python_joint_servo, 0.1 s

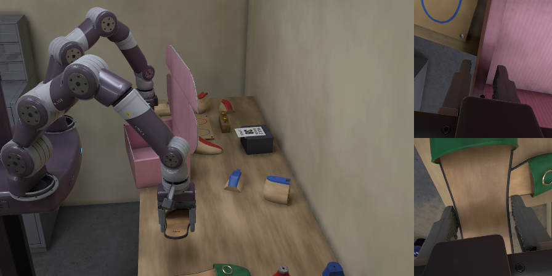R joints 19 26 18 93 0 42 -105, 452 -327 168, 1 0 -100, 100 -8 1, 67. L joints 36 26 22 102 0 30 -26, 365 410 113, 0 0 -100, 18 -98 0, 30. Torso joints 711. Base. Camera 421 -1293 949, 10 88 -47, 99 -11 0
right.servo_j([0.339, 0.445, 0.323, 1.631, -0.001, 0.735, -1.825])
right.gripper.move(0.067)
left.servo_j([0.628, 0.457, 0.391, 1.777, -0.006, 0.517, -0.447])
left.gripper.move(0.030)
torso.move(0.711)
base.move(0.000, 0.000, 0.000)

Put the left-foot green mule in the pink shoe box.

right.servo_j([0.341, 0.444, 0.322, 1.632, 0.002, 0.737, -1.829])
right.gripper.move(0.045)
left.servo_j([0.628, 0.480, 0.408, 1.771, -0.006, 0.480, -0.446])
